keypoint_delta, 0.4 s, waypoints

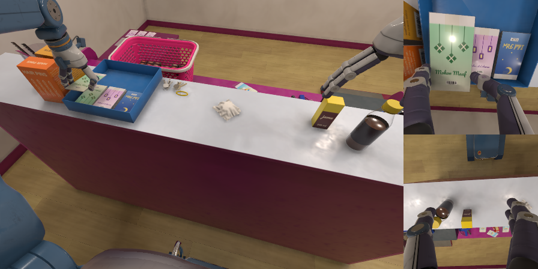R 336 268 319, 0 100 0, -97 0 25, 126, tips 0 -75 146, 12 74 147, -12 74 147. L -378 417 539, 3 100 7, 97 -1 -23, 68, tips 0 7 142, 12 -78 146, -12 -78 145. Camera 510, 0 78 63, 100 0 0

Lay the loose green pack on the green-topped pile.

R500500500 L492529500488500506517501499t500493497i500506502m500506503
